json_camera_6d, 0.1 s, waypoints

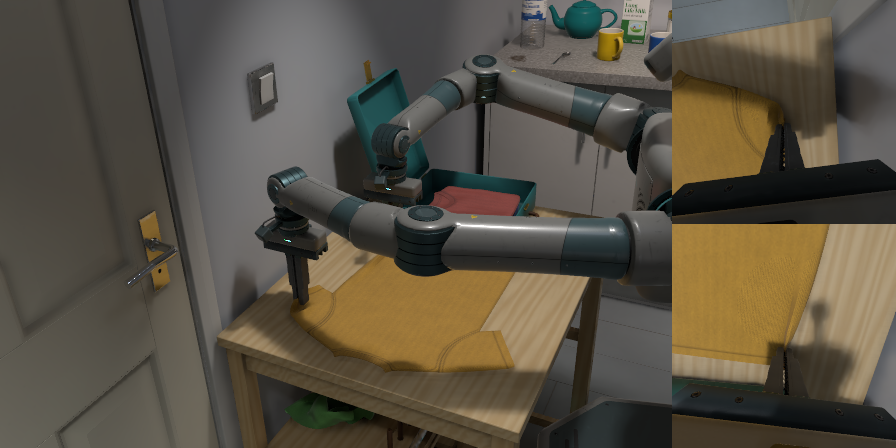R 140 43 1695, 7 88 47, -87 -18 47, 3. L -75 156 1512, 7 88 47, -87 -18 47, 3. Base. Camera 858, -7 -88 -47
{"right": {"position": [0.140, 0.043, 1.695], "rotation": [-0.496, 0.440, -0.749, -0.866, -0.181, 0.467], "gripper": 0.003}, "left": {"position": [-0.075, 0.156, 1.512], "rotation": [-0.495, 0.438, -0.750, -0.866, -0.181, 0.466], "gripper": 0.003}, "base": [0.000, 0.000, 0.000]}

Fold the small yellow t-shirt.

{"right": {"position": [0.141, 0.037, 1.692], "rotation": [-0.495, 0.441, -0.749, -0.867, -0.204, 0.454], "gripper": 0.003}, "left": {"position": [-0.071, 0.143, 1.500], "rotation": [-0.492, 0.443, -0.749, -0.867, -0.173, 0.467], "gripper": 0.000}, "base": [0.000, 0.000, 0.000]}
